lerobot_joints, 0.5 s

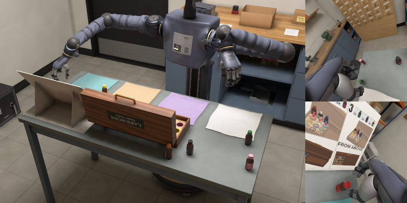R joints 78 82 -86 87 -114 51 -141, 542 -576 923, 0 0 -100, 91 -42 0, 37, tips 15 21 125, 24 74 126, 6 73 126, -10 40 66, -22 39 60. L joints 137 83 -104 138 80 -115 94, 360 378 1122, 0 0 -100, -65 -76 0, 36, tips 15 -22 125, 21 -73 125, 4 -73 125, -13 -73 122, -28 -74 110. Torso joints 675. Base. Camera 1613 860 1885, -67 -49 -56, -58 82 -1
{"right_j1.pos": 77.5, "right_j2.pos": 82.3, "right_j3.pos": -85.8, "right_j4.pos": 86.8, "right_j5.pos": -113.8, "right_j6.pos": 50.6, "right_j7.pos": -141.0, "right_grip.pos": 39, "right_thumb_x.pos": 15.0, "right_thumb_y.pos": 20.9, "right_thumb_z.pos": 124.7, "right_index_x.pos": 23.9, "right_index_y.pos": 73.6, "right_index_z.pos": 125.9, "right_middle_x.pos": 6.1, "right_middle_y.pos": 73.2, "right_middle_z.pos": 125.9, "right_ring_x.pos": -10.0, "right_ring_y.pos": 40.2, "right_ring_z.pos": 66.0, "right_little_x.pos": -21.6, "right_little_y.pos": 39.3, "right_little_z.pos": 59.6, "left_j1.pos": 137.3, "left_j2.pos": 82.9, "left_j3.pos": -103.9, "left_j4.pos": 137.9, "left_j5.pos": 80.2, "left_j6.pos": -114.7, "left_j7.pos": 94.0, "left_grip.pos": 38, "left_thumb_x.pos": 15.1, "left_thumb_y.pos": -21.5, "left_thumb_z.pos": 124.7, "left_index_x.pos": 21.2, "left_index_y.pos": -72.5, "left_index_z.pos": 125.4, "left_middle_x.pos": 4.4, "left_middle_y.pos": -72.7, "left_middle_z.pos": 125.5, "left_ring_x.pos": -12.8, "left_ring_y.pos": -72.6, "left_ring_z.pos": 121.7, "left_little_x.pos": -27.9, "left_little_y.pos": -74.4, "left_little_z.pos": 109.6, "t1.pos": 674.5, "forward.pos": 0.0, "left.pos": 0.0, "turn_left.pos": 0.0}

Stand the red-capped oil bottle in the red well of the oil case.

{"right_j1.pos": 76.6, "right_j2.pos": 82.0, "right_j3.pos": -86.2, "right_j4.pos": 86.6, "right_j5.pos": -114.5, "right_j6.pos": 49.3, "right_j7.pos": -140.2, "right_grip.pos": 39, "right_thumb_x.pos": 15.2, "right_thumb_y.pos": 20.7, "right_thumb_z.pos": 124.7, "right_index_x.pos": 23.9, "right_index_y.pos": 73.6, "right_index_z.pos": 125.9, "right_middle_x.pos": 6.1, "right_middle_y.pos": 73.3, "right_middle_z.pos": 125.8, "right_ring_x.pos": -10.0, "right_ring_y.pos": 40.2, "right_ring_z.pos": 65.9, "right_little_x.pos": -20.8, "right_little_y.pos": 39.1, "right_little_z.pos": 59.3, "left_j1.pos": 137.3, "left_j2.pos": 82.9, "left_j3.pos": -103.9, "left_j4.pos": 137.9, "left_j5.pos": 80.2, "left_j6.pos": -114.7, "left_j7.pos": 94.0, "left_grip.pos": 38, "left_thumb_x.pos": 14.9, "left_thumb_y.pos": -20.8, "left_thumb_z.pos": 124.7, "left_index_x.pos": 21.2, "left_index_y.pos": -72.6, "left_index_z.pos": 125.4, "left_middle_x.pos": 4.4, "left_middle_y.pos": -72.8, "left_middle_z.pos": 125.5, "left_ring_x.pos": -12.8, "left_ring_y.pos": -73.2, "left_ring_z.pos": 121.6, "left_little_x.pos": -27.8, "left_little_y.pos": -74.6, "left_little_z.pos": 109.6, "t1.pos": 674.5, "forward.pos": 0.0, "left.pos": 0.0, "turn_left.pos": 0.0}
